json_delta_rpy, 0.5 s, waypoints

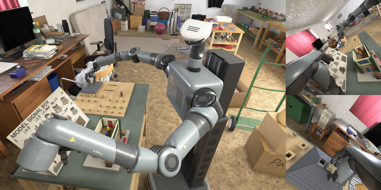R 608 -699 70, 1 0 -100, 93 -37 0, 31, tips 16 23 123, 26 71 124, 6 71 125, -13 40 67. L 656 224 324, 3 -27 -96, -13 95 -27, 96, tips 17 13 122, 29 -106 123, 6 -107 125, -18 -107 121. Base. Camera 475 682 829, -20 -80 -57, -97 23 1

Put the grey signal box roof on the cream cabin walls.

{"right": {"position": {"x": 0.1, "y": 0.0, "z": 0.1}, "grip": 0.19, "thumb": {"thumb_x": 0.1, "thumb_y": 7.2, "thumb_z": 0.0}, "index": {"index_x": -0.2, "index_y": -6.5, "index_z": 0.0}, "middle": {"middle_x": 0.0, "middle_y": -8.5, "middle_z": 0.0}, "ring": {"ring_x": 0.0, "ring_y": 0.0, "ring_z": 0.1}}, "left": {"position": {"x": 0.0, "y": 0.1, "z": 0.1}}}
